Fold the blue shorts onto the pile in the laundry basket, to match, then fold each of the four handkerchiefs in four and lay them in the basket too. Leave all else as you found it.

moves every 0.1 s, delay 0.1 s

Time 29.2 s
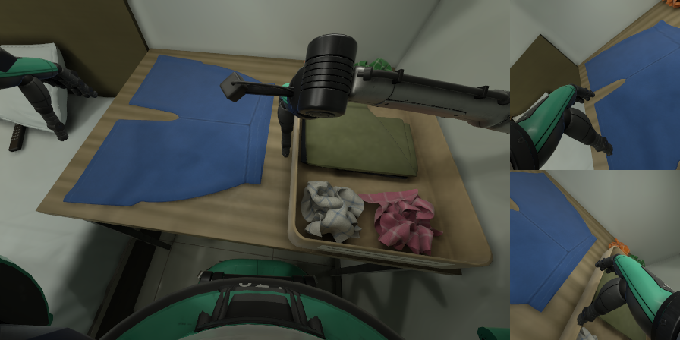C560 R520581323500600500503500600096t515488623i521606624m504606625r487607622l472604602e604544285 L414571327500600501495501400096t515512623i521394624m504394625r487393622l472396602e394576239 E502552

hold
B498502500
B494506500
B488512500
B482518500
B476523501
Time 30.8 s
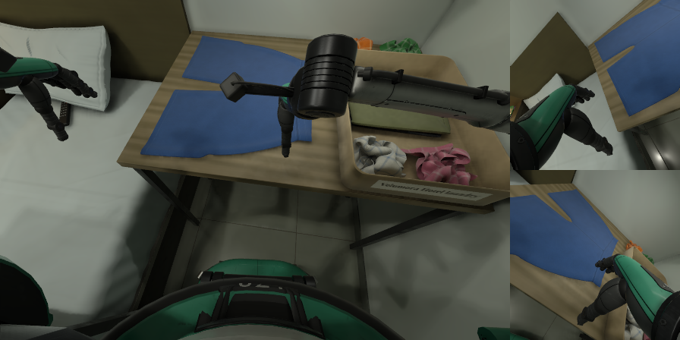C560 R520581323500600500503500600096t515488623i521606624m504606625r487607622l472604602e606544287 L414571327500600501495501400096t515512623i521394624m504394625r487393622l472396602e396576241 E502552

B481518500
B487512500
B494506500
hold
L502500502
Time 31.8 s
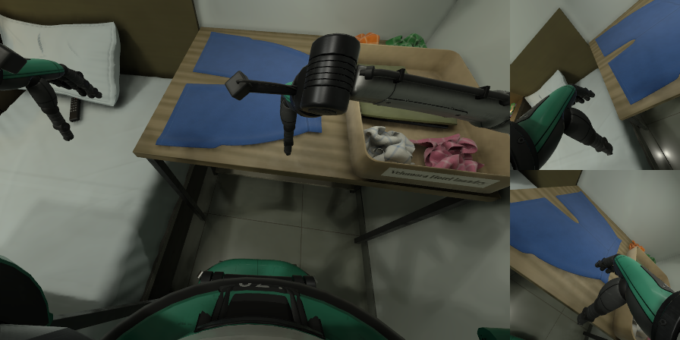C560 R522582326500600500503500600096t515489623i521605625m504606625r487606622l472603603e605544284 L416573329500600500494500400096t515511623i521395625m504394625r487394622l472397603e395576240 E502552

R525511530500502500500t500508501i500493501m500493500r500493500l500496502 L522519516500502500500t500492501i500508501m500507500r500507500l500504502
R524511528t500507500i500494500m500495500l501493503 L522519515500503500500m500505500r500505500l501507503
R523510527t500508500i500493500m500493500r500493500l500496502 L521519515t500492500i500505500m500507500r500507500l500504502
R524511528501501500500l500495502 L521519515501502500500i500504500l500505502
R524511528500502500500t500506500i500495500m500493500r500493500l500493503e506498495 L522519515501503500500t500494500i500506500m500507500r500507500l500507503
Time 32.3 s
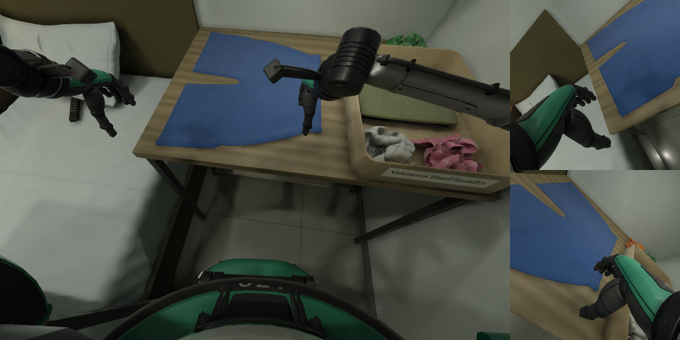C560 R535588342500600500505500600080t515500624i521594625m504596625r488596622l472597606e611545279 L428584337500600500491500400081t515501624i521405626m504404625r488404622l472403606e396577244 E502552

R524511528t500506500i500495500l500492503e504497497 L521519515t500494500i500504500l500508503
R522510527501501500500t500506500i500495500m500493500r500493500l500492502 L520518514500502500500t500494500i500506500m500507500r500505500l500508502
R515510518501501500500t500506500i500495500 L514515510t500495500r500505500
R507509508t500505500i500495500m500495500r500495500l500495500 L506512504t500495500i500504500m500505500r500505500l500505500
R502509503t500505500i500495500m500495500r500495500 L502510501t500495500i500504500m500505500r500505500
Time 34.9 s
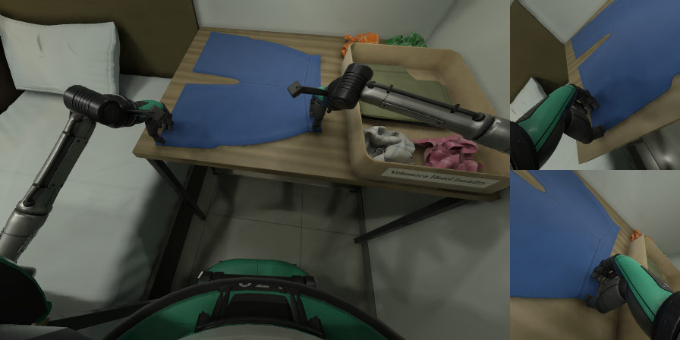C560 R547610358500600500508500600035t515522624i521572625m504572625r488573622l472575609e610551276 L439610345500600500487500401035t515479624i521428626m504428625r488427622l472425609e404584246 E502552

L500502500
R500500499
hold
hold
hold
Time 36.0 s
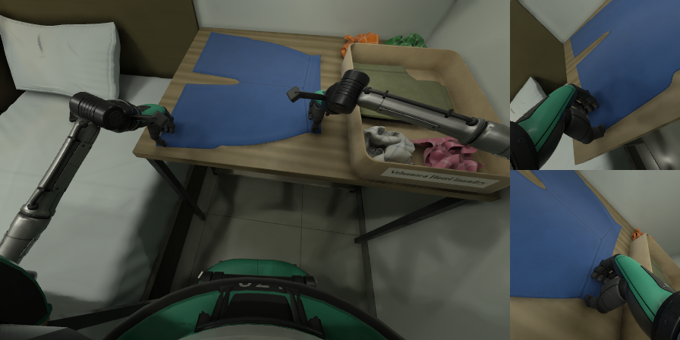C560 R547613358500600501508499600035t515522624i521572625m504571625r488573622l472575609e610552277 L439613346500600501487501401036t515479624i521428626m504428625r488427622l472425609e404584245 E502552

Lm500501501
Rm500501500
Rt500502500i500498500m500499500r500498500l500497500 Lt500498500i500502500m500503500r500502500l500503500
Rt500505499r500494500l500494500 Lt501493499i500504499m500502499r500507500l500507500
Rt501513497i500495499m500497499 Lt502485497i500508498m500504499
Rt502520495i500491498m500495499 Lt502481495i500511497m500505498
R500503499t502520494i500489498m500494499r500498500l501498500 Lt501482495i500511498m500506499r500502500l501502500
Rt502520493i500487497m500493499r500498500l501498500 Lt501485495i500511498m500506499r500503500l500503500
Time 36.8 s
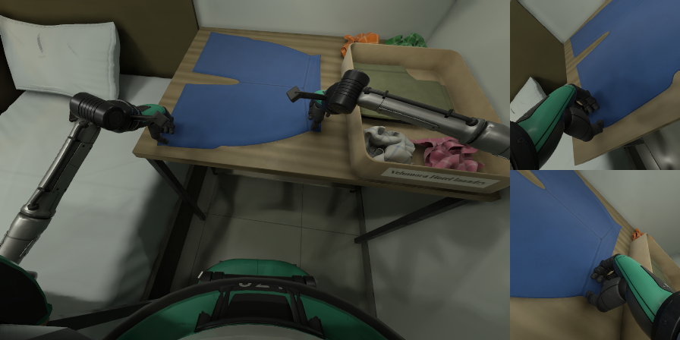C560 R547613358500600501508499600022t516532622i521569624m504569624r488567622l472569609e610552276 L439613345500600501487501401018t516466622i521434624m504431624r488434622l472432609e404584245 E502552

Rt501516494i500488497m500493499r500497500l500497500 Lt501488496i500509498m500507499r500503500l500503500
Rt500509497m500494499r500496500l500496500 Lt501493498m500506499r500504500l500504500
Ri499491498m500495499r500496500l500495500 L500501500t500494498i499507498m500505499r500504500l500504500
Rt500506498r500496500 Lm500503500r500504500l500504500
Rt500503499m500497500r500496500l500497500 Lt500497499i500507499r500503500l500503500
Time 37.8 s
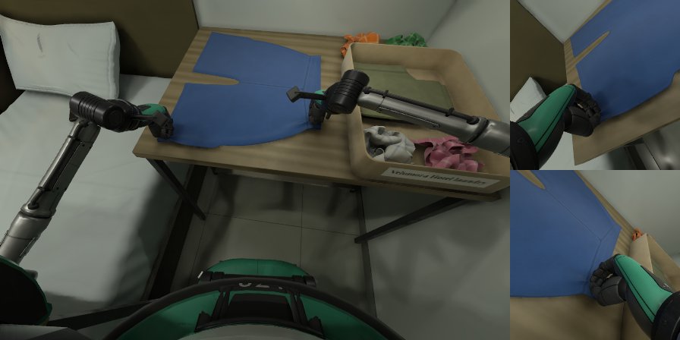C560 R547612358500600501508499600000t517547619i521561624m504560624r488558622l472561609e610551277 L439613345500600500487500401000t517455620i521441624m504441624r488442622l472440609e404584245 E502552

Rt502520489i499482493m501492497r500498500l500498500 L500502499t502480490i499517494m501507498r500502500l500502500
R500502499l500498500 Lr500502500l501502500
Rt502521489i499481493r500498500 Lt503477488i500519492m500507497r500502500l501502500
Rt502521488m500493497l500499500 Lt503476487i500520492m500507497r500502500l500502500
Rt502521488i499480492m500492497l500499500 Li499521491r500502500l500502500
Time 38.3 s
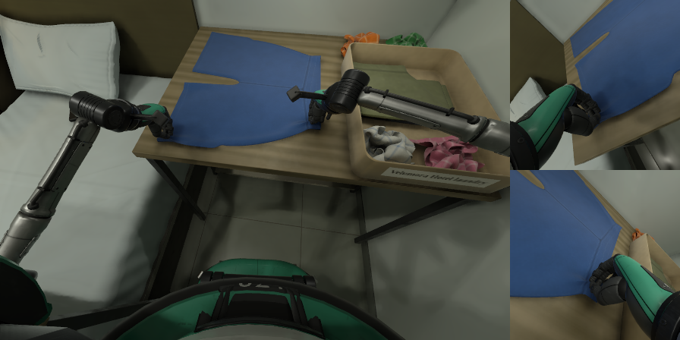C560 R547612358500600501508499600000t517549619i521561625m505557624r488556622l472558609e610551277 L440612345500600501487501401000t516454620i521441625m504444624r488446622l473443609e404584245 E502552

Rt502521488i498479492m500491497r500498500l500498500 Lt503477487m501508497r500502500l500502500
R500500500500500500500 L499500500500500500500i498521491l500502500
L499500501
Rt502519489i496482492m500490495r500498500l500498500 Li502522491r500501500
Li502523490m501508496l500501500
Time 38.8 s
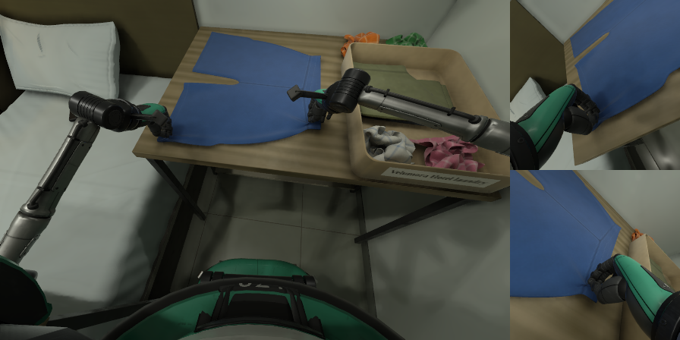C560 R547612358500600501508499600000t517552619i523555624m504557625r488553622l472555609e610551277 L440612346500600501487501401000t514451619i517441626m504445624r488448622l472446609e404584245 E502552

Rt503520489m501489495 Lr500501500
hold
Lm500508497r500501500
Lt502481489
Rt505520488i503480491 L500500499l500501500
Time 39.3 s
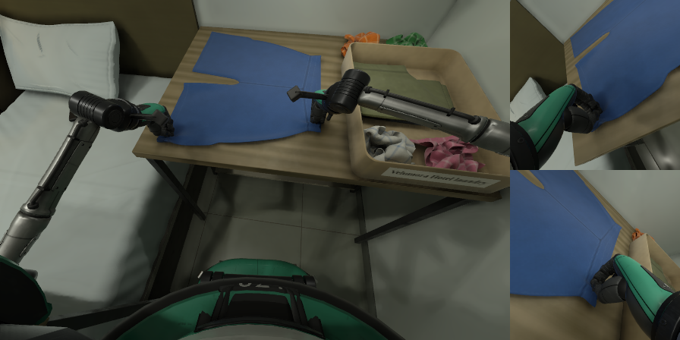C560 R547612358500600501508499600000t514552619i516557625m504555624r488552622l472554609e610551277 L440612346500600501487501401000t517448618i523444625m504448623r488449622l472447609e404584245 E502552

R500498500l501499500 L500498499t502480489i496521491r500501500
R500496499 L500496498
R500495499 L500495498t503480488i496522490m501506497r500501500l500501500
R500495499 L500494498i497523490r500501500
R500492498 L500492498
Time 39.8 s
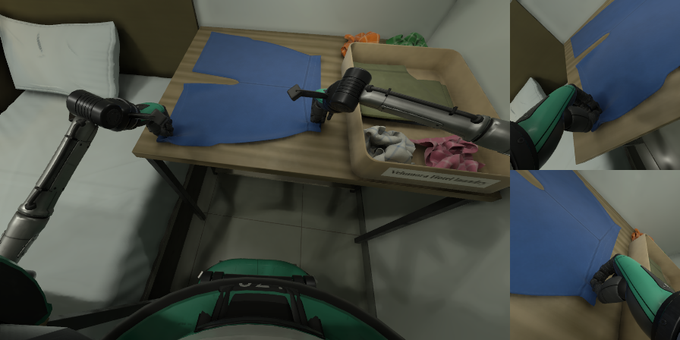C560 R547611358500600501508499600000t514552619i517557625m505555624r488552622l473553609e610551276 L440611345500600500487500401000t516447619i522443626m504449624r488450622l472448609e404584245 E502552

R500490497 L499489498
R500488497t501489505i504498500m499499501r500497500l500497500 L499488497t504479487r500501500l500501500
R499490497t501491505i504496500m499497501 L500489497
R500494498t501492505r500499500l500501500 L500493498
R500498499i501494500m500497500r500501500l500502500
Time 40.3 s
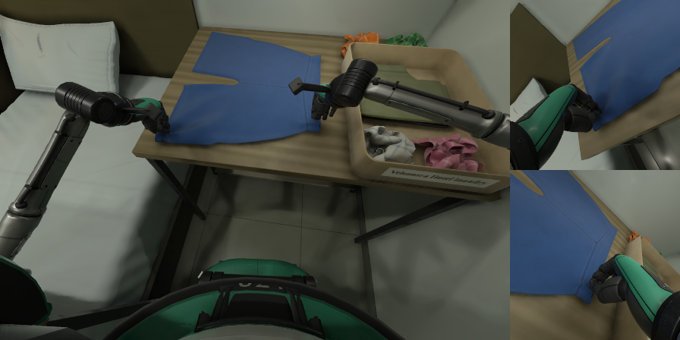C560 R547606357500600501508499600000t515548621i520558626m504554625r488550622l473551609e611549276 L440606344500600501487501401000t516447619i521443626m504449624r488452622l472450609e403583245 E502552

hold
Rt501509496i499493497m501496498
Rt501509497i499494497
Rt501503499i500497498m500498499
Ri500497499
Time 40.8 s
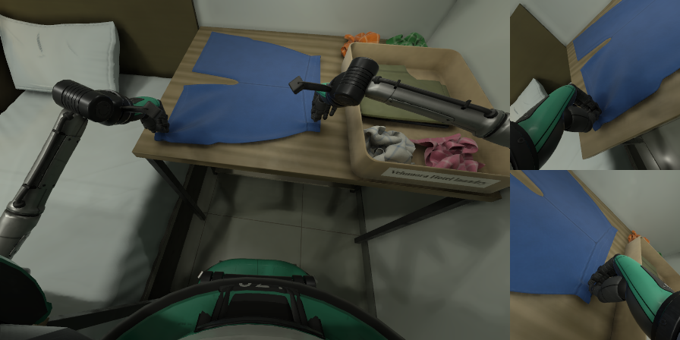C560 R547606356500600501508499600000t515545623i521553625m504551625r488551622l473553609e612549276 L440606344500600501487500401000t516447619i521443626m504449624r488452622l472450609e403583245 E502552

R500500501t501500500i500498499m499500500r500502500l500501500
R500500502t500498500i500499500m500501500l500502500
R500500502t500491501i500505500m500508501r500508500l499508500
R500500502t500496500i500501500m500503500r500503500l500503500
R500500502t500492500i500505500m500507500r500507500l500506500
R500500502t500498500i500501500m500502500r500501500l501502500
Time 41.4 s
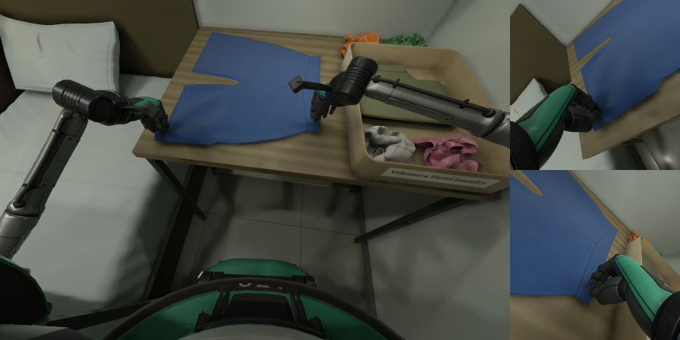C560 R547606357500600501508499600003t515538624i521556625m504556625r488556622l472558609e611549276 L440606344500600500487500401000t516447619i521443626m504449624r488452622l472450609e403583245 E502552

R500499503t500493500i500506500m500507500r500507500l500507500
R499499503t500498500i500502500m500502500r500502500l500502500
R499500502t500493500i500507500m500507500r500507500l500507500
R500500502t500499500i500502500m500501500r500501500l500501500
R500500502t500493500i500507500m500506500r500506500l500507500
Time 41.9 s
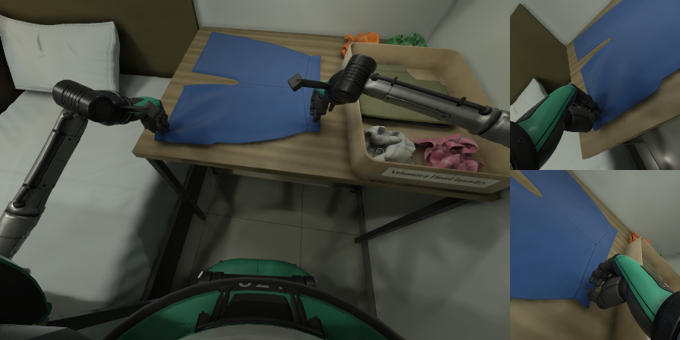C560 R547606359500600501508499600014t515533624i521561625m504561625r488562622l472563609e610549277 L440606344500600500487500401000t516447619i521443626m504449624r488452622l472450609e403583245 E502552

R499500503t500498500i500501500m500501500r500501500l500501500
Rt500493500i500506500m500507500r500507500l500507500
R500500502t500499500i500501500m500502500r500502500l500501500
R500500502t500494500i500507500m500507500r500507500l500507500
R500500503t500499500i500502500m500501500r500501500l500501500
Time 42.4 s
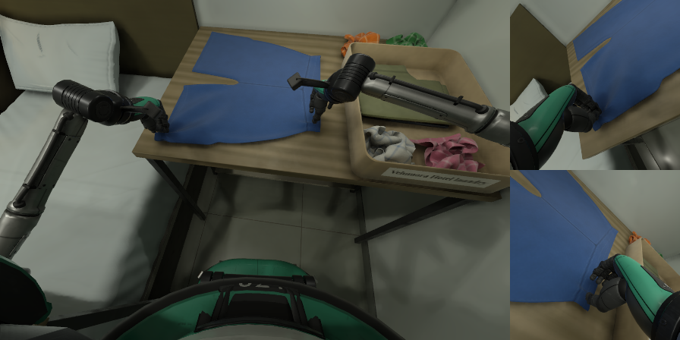C560 R547606360500600501508499600027t515526624i521568625m503568625r488569622l472571610e610549278 L440606344500600500487500401000t516447619i521443626m504449624r488452622l472450609e403583245 E502552

R500500503t501493500i500507500m501506500r500506500l500507500
R500500502t501489500i500510500m501510500r500510500l500509500
R500503501t500489500i500510500m500511500r500511500l501509500
R500507500m500507500l500507499
R500510500t500497500
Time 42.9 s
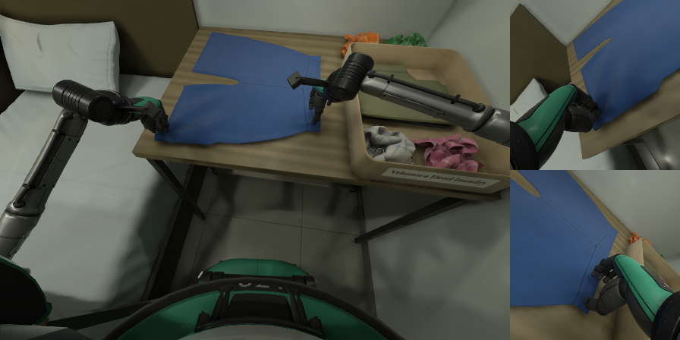C560 R547607361500600501508499600049t515515624i521579626m504579625r488579622l472581610e609550278 L440606344500600500487500401000t516447619i521443626m504449624r488452622l472450609e403583245 E502552

R500510500
R499509499499500500500
R500506499
R500505500
R500504500
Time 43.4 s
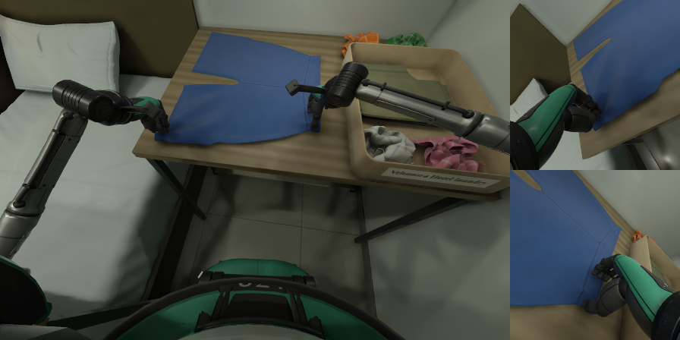C560 R547612361500600500508500600054t515512624i521581625m504581625r488582622l472584609e608552278 L440606343500600500487500401000t516447619i521443626m504449624r488452622l472450609e403583245 E502552

R500503500
hold
Ri499501500
Rm500501500
Rt500502500i499500500m500499500r500498500l500498500
Rt500501500m500501500r500499500
Rt500506500i500498500m500499500r500493500l500494500
Rt501510500i500495500m500498500
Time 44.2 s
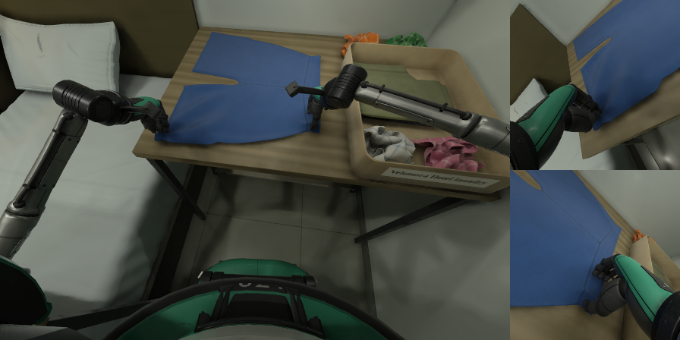C560 R547612362500600500508500600053t515513624i521580625m504581625r488581622l472582609e608552278 L440606344500600501487501401000t516447619i521443626m504449624r488452622l472450609e403583245 E502552

Rt501511499i500494500m500497500l500496500
Rt501515498i500491499m500495500r500497500l500497500
Rt500511498i500492499m500495500r500497500l501496500
Rt500505499m500495500r500496500l501495500
Ri500495500r500495500l500495500
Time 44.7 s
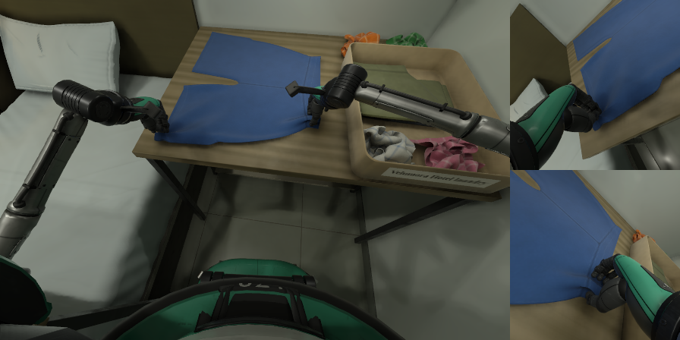C560 R547612362500600500508500600031t516529623i521574625m504575625r488573622l472575609e608552278 L440606344500600500487500401000t516447619i521443626m504449624r488452622l472450609e403583245 E502552

Rt500498501i500497500r500498500l500498500
Rt499495501i500499500r500501500l500501500
Rt499493501i500501500r500504500l500504500
Rt499495501i500499500r500502500l500502500
Ri500501501m500501501
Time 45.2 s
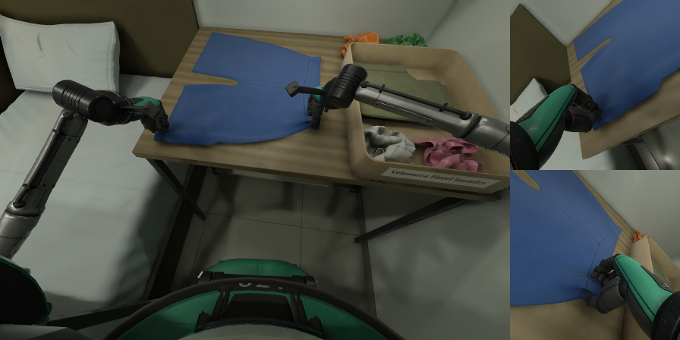C560 R547612362500600500508500600035t515523624i521573625m504574625r488573622l472574609e608552278 L440606344500600501487500401000t516447619i521443626m504449624r488452622l472450609e403583245 E502552

Rt500504500i500498500m500499500r500496500l500496500
Rt501510499i500496500m500498500
Rt501514497i500493498m500496499
Rt501517496i500490498m500495499r500498500l500498500
Rt501513496i500490498m500495499r500497500l500498500
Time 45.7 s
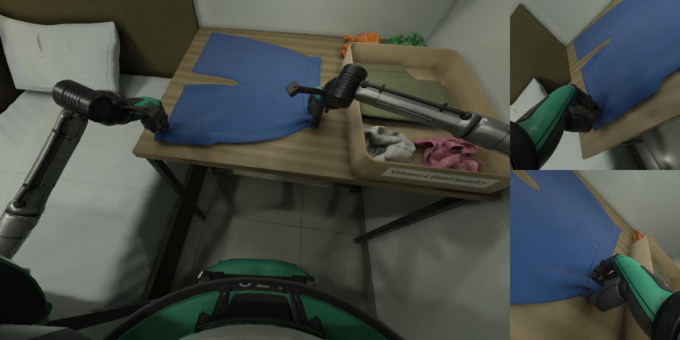C560 R547612362500600500508500600024t516532623i521571625m504572625r488569622l472571609e608552278 L440606344500600500487500401000t516447619i521443626m504449624r488452622l472450609e403583245 E502552

Rm500496500l500497500
Rt500503499m500496500r500497500l500497500
Rt499500501r500497500l500497500
Rt499498501i500498500
Rt499496502r500498500l500498500
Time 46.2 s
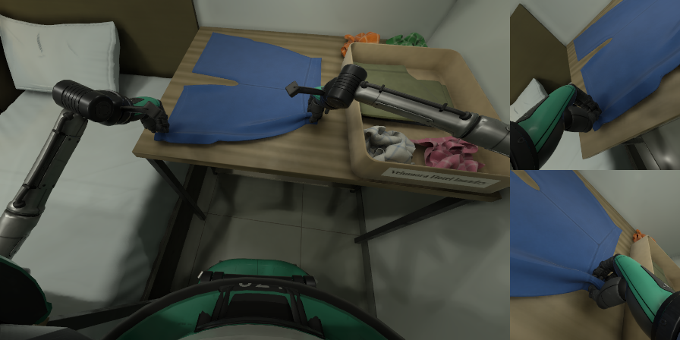C560 R547612362500600500508500600010t516540621i521564624m504567624r488565622l472567609e608552278 L440606344500600500487500401000t516447619i521443626m504449624r488452622l472450609e403583245 E502552

Rt499495502i500500501m500499501r500498500l500498500
Rt499495502m500500501
Rt500496502i500501501l500498500
Rt500497501r500498500
Rm500499500
Rl501499500
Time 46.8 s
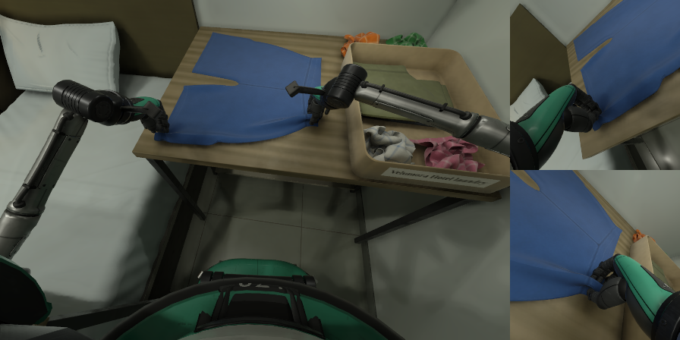C560 R547612362500600500508500600017t516533624i521564625m504567625r488562622l472564609e608552278 L440606344500600501487501401000t516447619i521443626m504449624r488452622l472450609e403583245 E502552

Rt500499500
hold
Rt500499500
Rt500498500r500501500l500501500
Rt500499501i500498501m500497501r500502500l500502500
Rm500496501
Ri499500500m500499500r500499500l500499500
Rt501513497i500494498m500496499r500496500l500496500
Rt502522492i499489496m500493497r500495500l500495500
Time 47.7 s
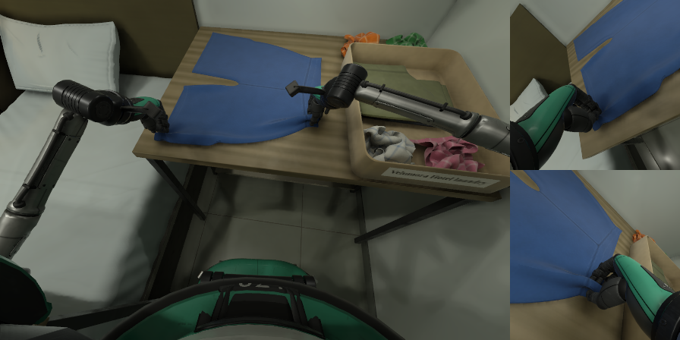C560 R547612362500600501508499600018t515531625i521563626m504565626r488562622l473565609e608552278 L440606344500600501487501401000t516447619i521443626m504449624r488452622l472450609e403583245 E502552

R501502498t503528489i499484495m500491497
Rt503525487i499484494m500491497
R501501499t503526486i500483493
R501501499t503527486i500482493m501492497r500499500l500499500
Ri499481493m501491497l500498500
Rt503527485r500498500
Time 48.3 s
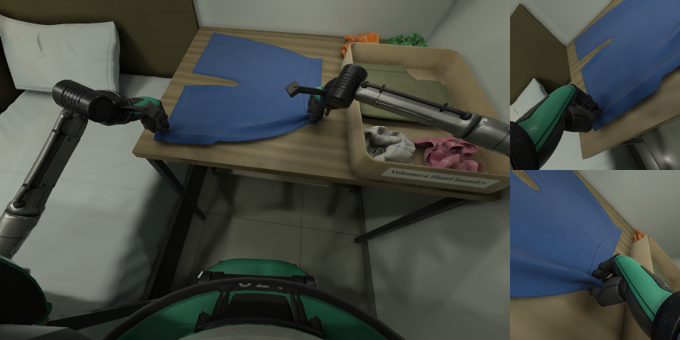C560 R547612361500600500508500600003t517543622i522560625m504561624r488557622l473559609e608552278 L440606344500600501487501401000t516447619i521443626m504449624r488452622l472450609e403583245 E502552

Rt503528484i498480492m500490496l500498500
Ri499479492r500498500
hold
R501501499l500499500
Rt504529484i500479491m501490496r500499500
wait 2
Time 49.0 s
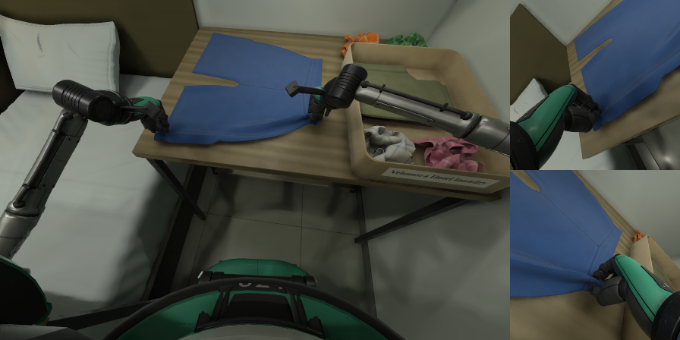C560 R546612361500600500508500600002t515543622i518560625m504559625r488555622l472556609e608552278 L440606344500600500487500401000t516447619i521443626m504449624r488452622l472450609e403583245 E502552

R501495498 L500499500
R501489497
R501485497 L500498499
R500485496 L500498498
R499487490 L499496492
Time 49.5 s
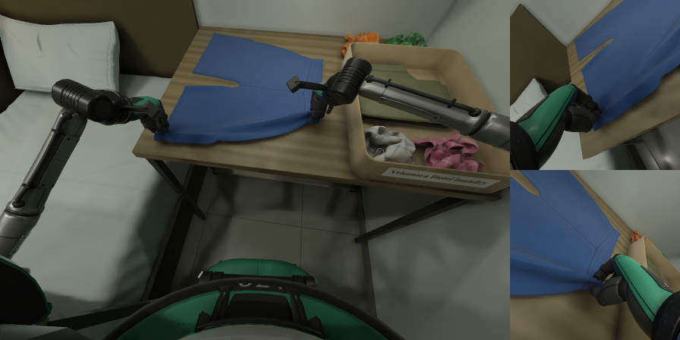C560 R547608360500600500508500600002t515543622i517560625m504559625r488554622l472556609e609551278 L440605343500600500487500401000t516447619i521443626m504449624r488452622l472450609e403583245 E502552

R499490484e508493495 L499493486
R499490481 L498492482
R498490481 L498492482
R498490481 L498492482
R498491481 L498492482
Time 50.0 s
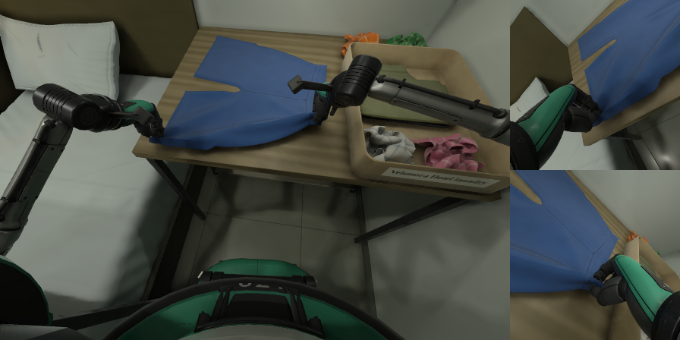C560 R546602352500600500508500600002t515543622i517560625m504559625r488554622l472556609e613548275 L439602336500600501487501401000t516447619i521443626m504449624r488452622l472450609e400582240 E502552

R499491481 L498493482
R499491482 L498493483
R499494488 L499495489
hold
hold
